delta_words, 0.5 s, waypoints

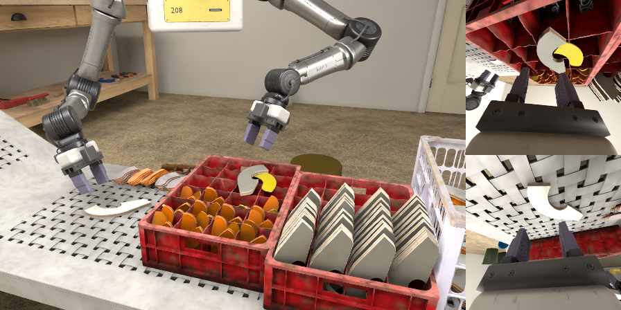R -367 434 878, 39 91 -18, 41 0 91, 52. L 65 339 932, -38 85 -36, 69 0 -73, 48. Base. Camera 825, 0 37 93, 100 0 0

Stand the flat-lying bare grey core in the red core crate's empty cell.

R right 0 tipaway 0 L left 17 down 63 near 14 cw 1 B500500500
